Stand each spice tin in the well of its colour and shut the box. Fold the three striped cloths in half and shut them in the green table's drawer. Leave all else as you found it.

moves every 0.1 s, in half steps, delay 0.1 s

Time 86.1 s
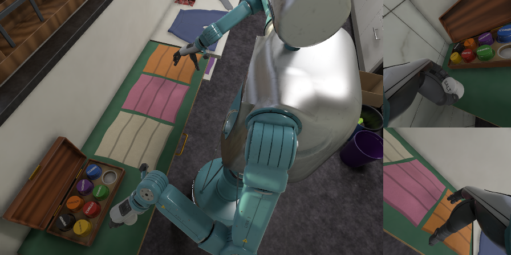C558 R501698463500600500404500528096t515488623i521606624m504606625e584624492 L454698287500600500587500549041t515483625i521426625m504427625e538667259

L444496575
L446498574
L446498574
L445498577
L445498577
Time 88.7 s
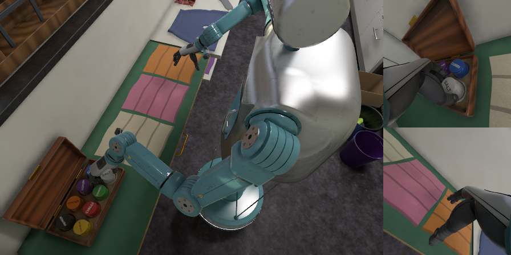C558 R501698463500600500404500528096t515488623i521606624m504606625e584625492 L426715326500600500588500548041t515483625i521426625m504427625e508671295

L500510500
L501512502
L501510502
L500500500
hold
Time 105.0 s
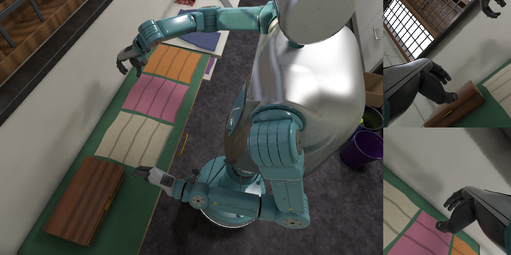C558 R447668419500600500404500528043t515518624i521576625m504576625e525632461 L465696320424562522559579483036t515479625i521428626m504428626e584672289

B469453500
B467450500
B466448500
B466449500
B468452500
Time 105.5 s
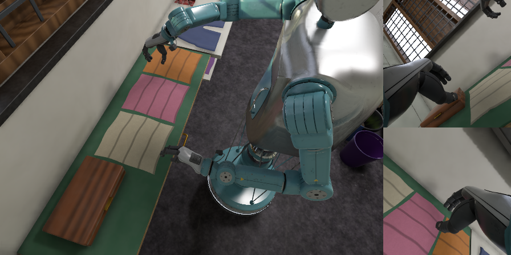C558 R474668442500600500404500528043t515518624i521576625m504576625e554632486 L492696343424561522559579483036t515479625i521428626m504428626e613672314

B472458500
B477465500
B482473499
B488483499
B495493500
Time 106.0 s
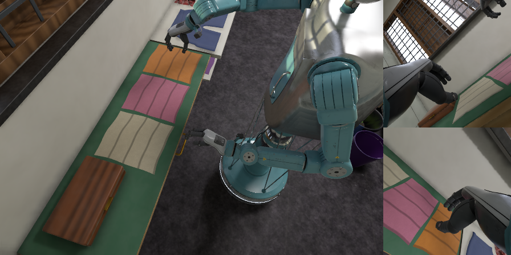C558 R492668457500600500404500528043t515518624i521576625m504576625e569632498 L510696358424561522559579483036t515479625i521428626m504428626e628672327

hold
hold
L500500500
hold
hold
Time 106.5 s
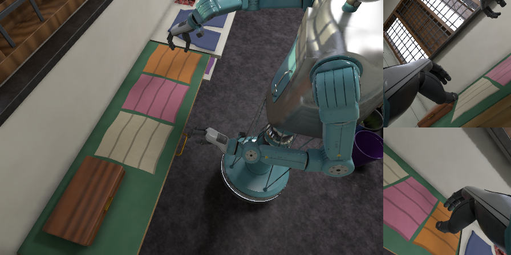C558 R493668458500600500404500528043t515518624i521576625m504576625e571632499 L511696359424561522559579483036t515479625i521428626m504428626e630672328

hold
hold
R500508500e501518494 L500506500e499506498
R500522500e500544490 L500520500e498516497
R500538500e499566488 L500536500e498530497
R498548501e499576488 L500548500e499538498
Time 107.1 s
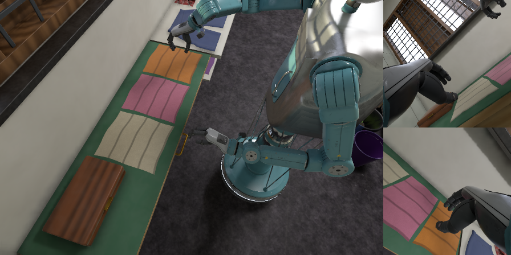C558 R493670458500600500404500528043t515518624i521576625m504576625e571637499 L511698359424561522559579483036t515479625i521428626m504428626e630674328

R500556500e500580487 L500556500e497540502
R500550500500500500500e499570488 L500550500e497538502
R500542500e497560492 L500542500e498536501
R500540500e495558494 L500538500499500498500e500534500
R499540498e495558494 L500540500e498536501
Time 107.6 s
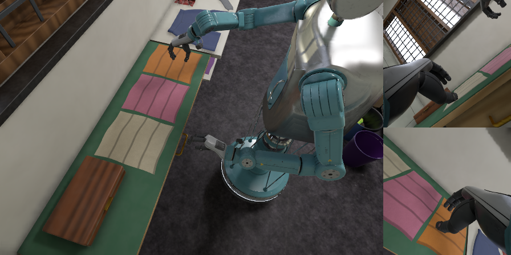C558 R493683458501600500404501528043t515518624i521576625m504576625e571656496 L511711359424561522559579483036t515479625i521428626m504428626e629684328

R500540500e494558495 L500540500e497536500
R500542500e495560494 L500540500e497536500
R500540500e494560492 L500540500e497534500
R500540500e496562491 L500542500e497534500
R502538499e494562489 L500540500e497534500
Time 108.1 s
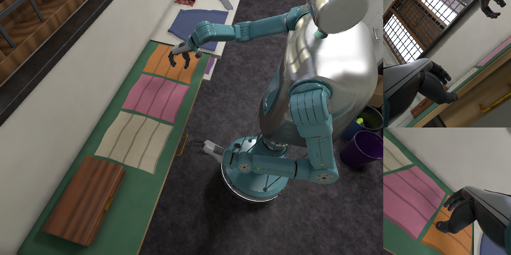C558 R493694458500600500404500528043t515518624i521576625m504576625e570672494 L511722359425562522559579482036t515479625i521428626m504428626e629693328

R502530499e492560486 L500530500501500502500e499532498
R500516500e492548486 L500516500e499524496
R500504500e498526487
L500500500
hold
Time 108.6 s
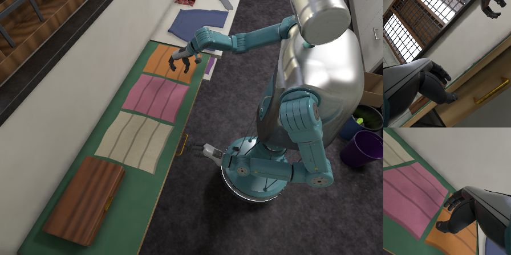C558 R493700458500600500404500528043t515518624i521576625m504576625e568685491 L511728359424561522559579483036t515479625i521428626m504428626e629700327

hold
hold
L500504503
L499508508
L496516518
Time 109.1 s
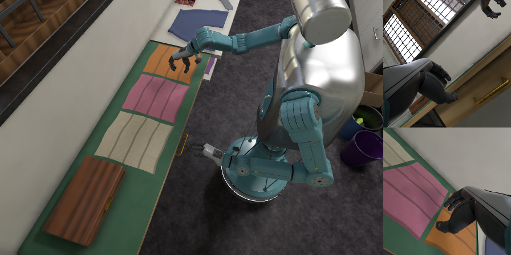C558 R493700458500600500404500528043t515518624i521576625m504576625e569685491 L511729360424561522559579483036t515479625i521428626m504428626e628700328

L495524526
L494530532
L495534536
L493536538
L493534538
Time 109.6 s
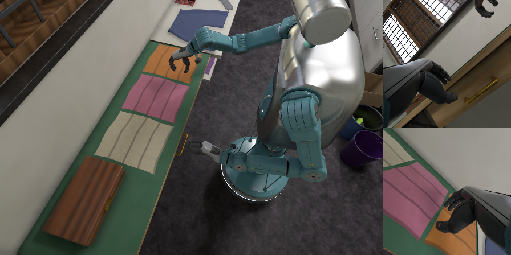C558 R493700458500600500404500528043t515518624i521576625m504576625e569685491 L510736368424561522559579483036t515479625i521428626m504428626e625704337

L493534538
L492536536
L484536532e474516522
L479534529e467516513
L473532521e465516507
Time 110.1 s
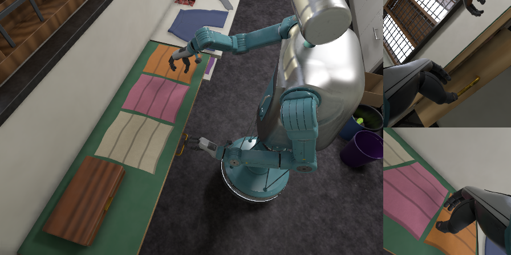C558 R493700458500600500404500528043t515518624i521576625m504576625e569685491 L507744376424561522559579483036t515479625i521428626m504428626e621707343

L472528513e464516502
L474524509e467512500
L479518506e474508499
L487510502
L491506502
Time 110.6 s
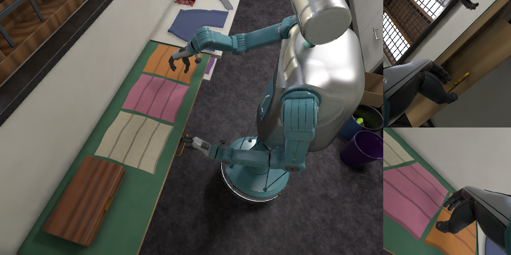C558 R493700458500600500404500528043t515518624i521576625m504576625e569685491 L500752380424561522559579483036t515479625i521428626m504428626e612711345

L496504501
hold
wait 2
Lt500493500i500506500m500506500
hold
Lt500493500i500507500m500506500
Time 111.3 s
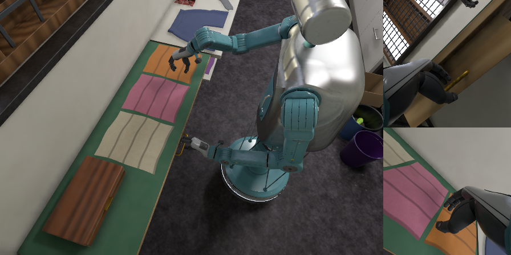C558 R493700458500600500404500528043t515518624i521576625m504576625e569685491 L500752380424561522559579483029t515476625i521431626m504431626e611711345

Lt500494500i500507500m500506500
Lt500494500i500507500m500506500
Lt500494499i500507499m500506499
Lt500494499i500507499m500506499
Lt500494500i500506500m500505500
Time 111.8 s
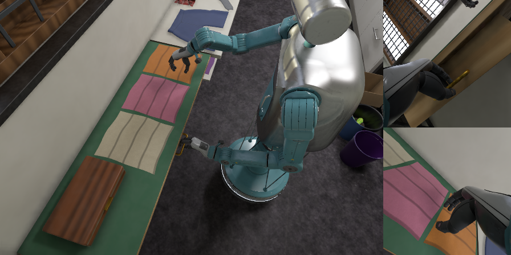C558 R493700458500600500404500528043t515518624i521576625m504576625e569685491 L500752380424561522559579483010t515466625i521442625m504440625e611711345

Lt500501500i500504500m500505500
Li500505500m500505500
Lm500505500
Lt501491498i500504498m500501499
L500500500t502478493i499511494m501504497
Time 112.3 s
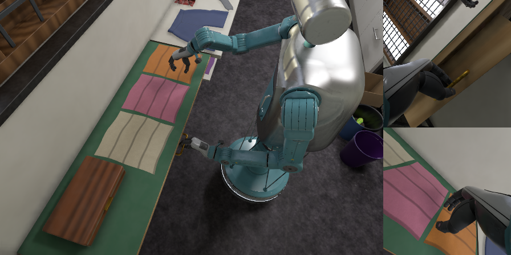C558 R493700458500600500404500528043t515518624i521576625m504576625e569685491 L500752380424561522559579483004t515467625i521447626m504447626e611711345

Lt504469487i498518491m501507495
Lt504469486i498519490m501509495
L501496502500500500500i498519490
L503494500i498519490
hold
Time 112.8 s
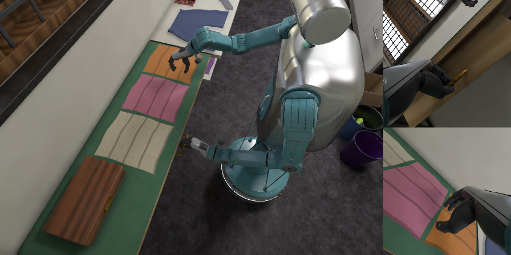C558 R493701458500600500404501528043t515518624i521576625m504576625e569685491 L499753380425562522559579483000t515460623i521450624m505450623e611712345

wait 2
L506492498
L510492497
L515490496
L515490496
L513490498i498517491m499505497
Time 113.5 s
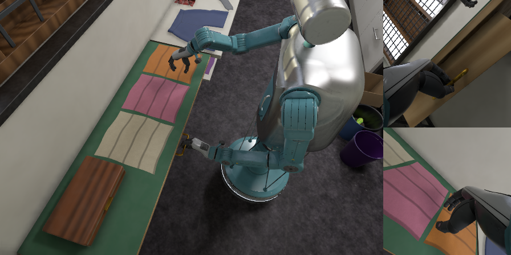C558 R493700458500600500404500528043t515518624i521576625m504576625e569685491 L501753380425562522560578483000t516460623i521450624m505450623e612711344

L513492498
L513492498
L513490498
L512490496m501504498
L513490498
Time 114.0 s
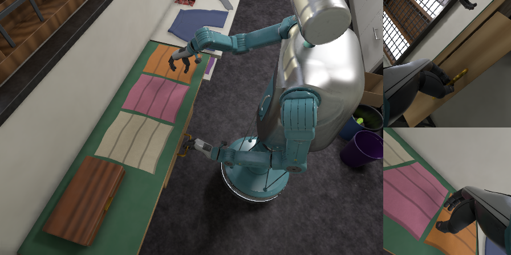C558 R493700458500600500404501528043t515518624i521576625m504576625e569685491 L504753379425562522560578483000t515460623i521450624m504451623e615710344

L515490496
L513490498
hold
hold
L504490499
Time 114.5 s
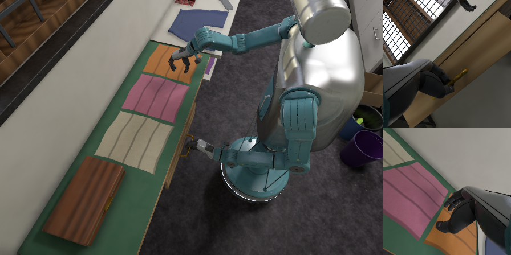C558 R493700458500600500404501528043t515518624i521576625m504576625e569685491 L507753378425562522560578483000t515460623i521450624m504451623e617709343

L512490496
L521490494
L534490492t503472486
L544490489
L549490485
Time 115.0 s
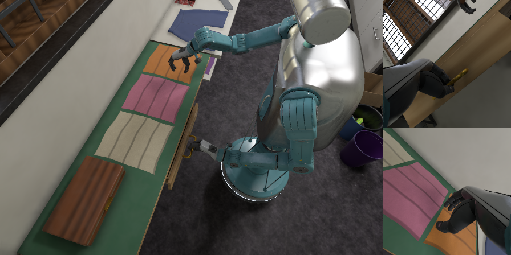C558 R493701458500600500404501528043t515518624i521576625m504576625e569685491 L512753377425562522560578483000t515460623i521450624m504451623e620708342

L549490485
L549490485e535478476
L549490485e533476477
L549490485e532476483
L549490485
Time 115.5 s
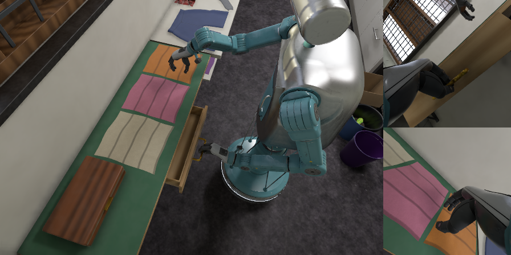C558 R493700458500600500404500528043t515518624i521576625m504576625e569685491 L525753373425562522560578483000t515460623i521450624m504451623e630702338

L549490485
L549490485
L549490485
L548492487m500503498
L545492486
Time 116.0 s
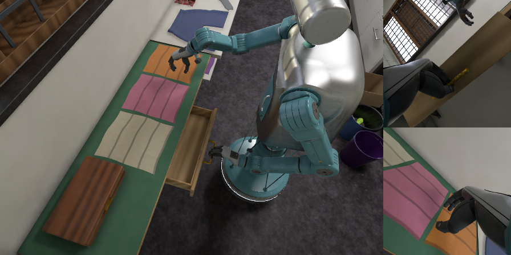C558 R493701458500600500404501528043t515518624i521576625m504576625e569685491 L537753369425562522559579483000t515460623i521450624m504451623e637696336

L542490489
L534490489
L527490492
L518492494
hold
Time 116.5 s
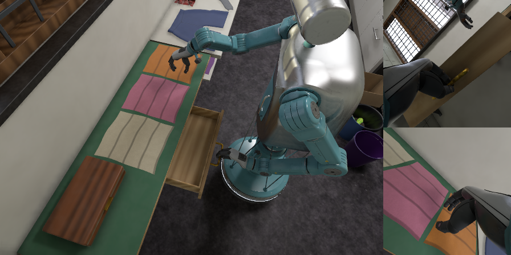C558 R493701458500600500404501528043t515518624i521576625m504576625e569685491 L545753367425562522559579483000t515460623i521450624m504451623e641692335

hold
hold
L506490498
L510490497
L512492496t502471485i498517492m500502499e506490485
L514492495e504490482
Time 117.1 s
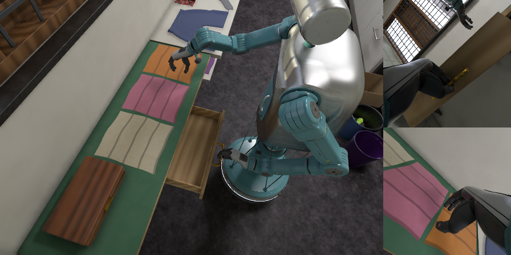C558 R493701458500600500404501528043t515518624i521576625m504576625e568685491 L546753367425562522559579483000t515460623i521450624m504450623e641691333

L514490495e505488484
L515490496e505488484
L515492496e505490484
L514492495e505490484
L516492495e505488484
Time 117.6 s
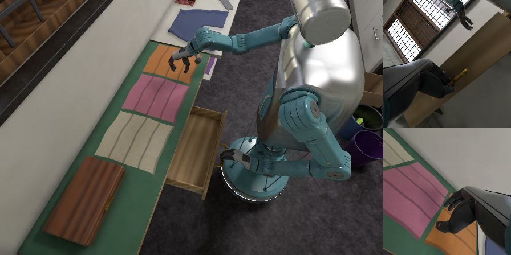C558 R493701458501600500404501528043t515518624i521576625m504576625e568686491 L549753366424562522559579483000t515460623i521450624m504450623e641690330

L516492495e505488484
L516492495e505488486
L514492495e504488485
L514492495e504490485
L514492495e504490485
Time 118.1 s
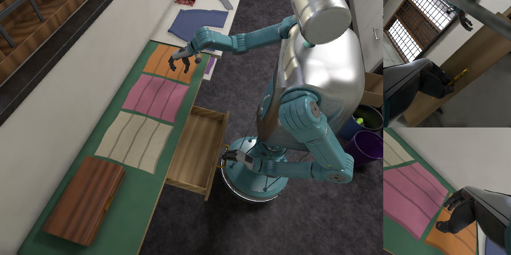C558 R493700458500600500404500528043t515518624i521576625m504576625e569685491 L552753365424562522559579483000t515460623i521450624m504450623e641689327

L515492496e504488485
L516492495e502488483
L516492495e502488483
L514492495e502488483
L514492495e504488485
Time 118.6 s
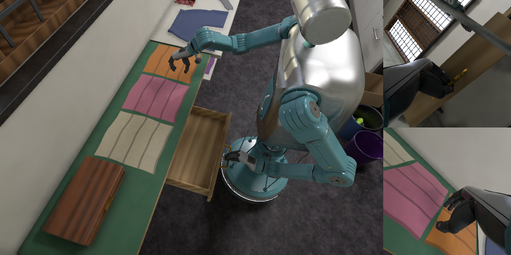C558 R493700458500600500404500528043t515518624i521576625m504576625e569685491 L555753364424562522559579483000t515460623i521450624m504450623e641687323

L516492495e502490483
L516492495e502488483
L514492495e501488484
L514492495e502488486
L514492495e501490484
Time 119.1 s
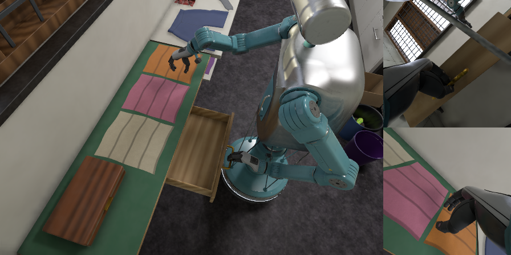C558 R493700458500600500404500528043t515518624i521576625m504576625e569685491 L558753363425562522559579483000t515460623i521450624m504450623e641686321

L516492495e501490484
L516492495
L516492495
L514492495
L514492495
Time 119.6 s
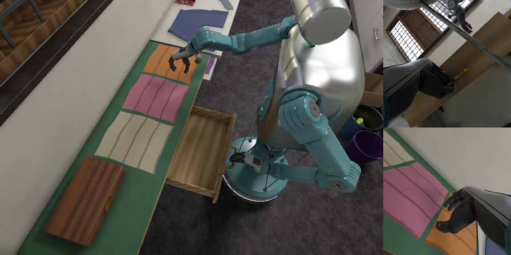C558 R493700458500600500404500528043t515518624i521576625m504576625e569685491 L561753363424562522559579483000t515460623i521450624m504450623e640685319

L516492495
L516492495
L515492494
L514492495
L514492495i498517491m501501500
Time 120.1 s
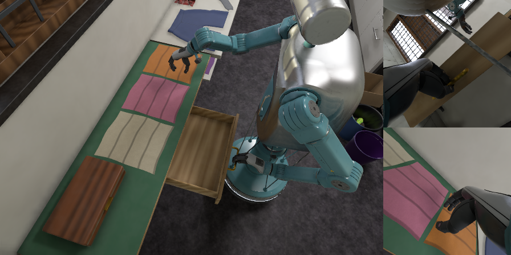C558 R493700458500600500404500528043t515518624i521576625m504576625e569685491 L564753362424562522559579483000t515460623i522450624m504450623e641684318

L514492495
hold
hold
hold
L503490498t501484494i500509496
Lt500501500i500501500m499500500
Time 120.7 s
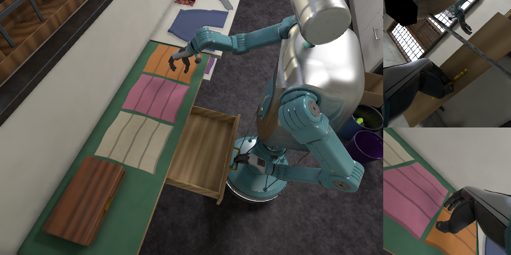C558 R493700458500600500404500528043t515518624i521576625m504576625e569685491 L565753361424562522559579483000t515460623i520450624m505450624e642683318

L503488498i500499500m500499500
Lt500499499i500498500m500498500
L503496498t500497499i500497500m500497500
L503496498t500497499i500497500m500497500
L504494499t500503499i500490501m500489501
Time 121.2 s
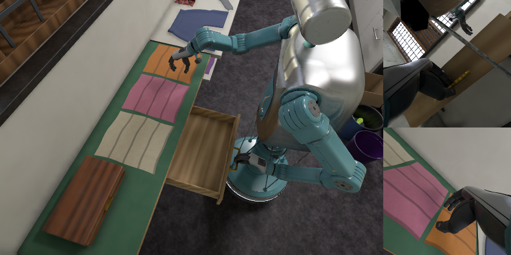C558 R493700458500600500404500528043t515518624i521576625m504576625e569685491 L566752361424561522559579483005t515467625i521447624m504447624e642682318

L509492498t500510499i500485501m500486501
L515488496t500517498i500481501m500483501
L522484493t500516498i500486500m500486500
L526476488t500506500i500492500m500491500
L526468481498500501500
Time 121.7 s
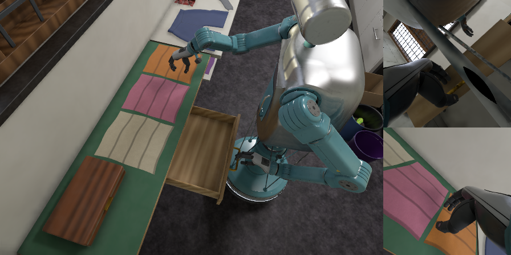C558 R493701458500600500404500528043t515518624i521576625m504576625e569685491 L569748360424562522559579483043t515485623i521426625m504427625e644679317

L513460468500500503500t500497501
L499456456501500504500
L487454447501500504500
L482452443501500504500
L482460453
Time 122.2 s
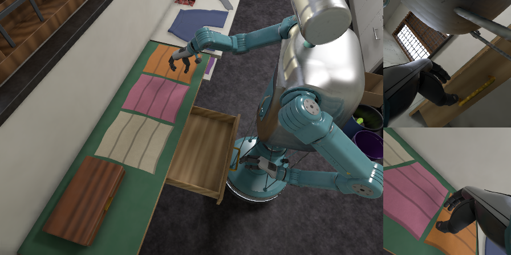C558 R493700458500600500404500528043t515518624i521576625m504576625e569685491 L570737349423560522557580483043t515483624i521425625m504424625e646668309

L485468464501498504500
L485470471502500506500e461482445
L475472471502500503500e420482408
L454474472e408482412
L437472480e419488436
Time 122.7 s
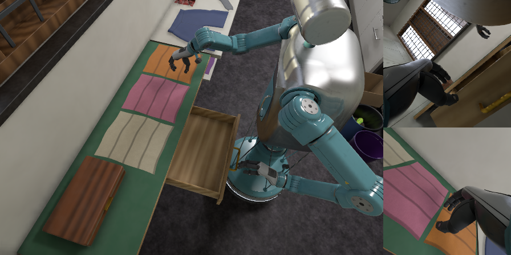C558 R493700458500600500404500528043t515518624i521576625m504576625e568685491 L562727339422558523555582484043t515483624i521425625m504424625e632660291

L430470488498498501500e436490456
L426470488e443490465
L424470490e437490467
L437474493e448490474
L466486495e469494486
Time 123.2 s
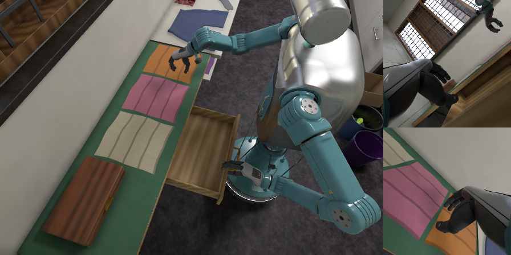C558 R493700458500600500404500528043t515518624i521576625m504576625e568685491 L543720336421557523555582484043t515483624i521425625m504424625e615657281

Le492498496
hold
hold
R497502500 L484500505499500498500
R490504500e496492508 L461498512499500496500
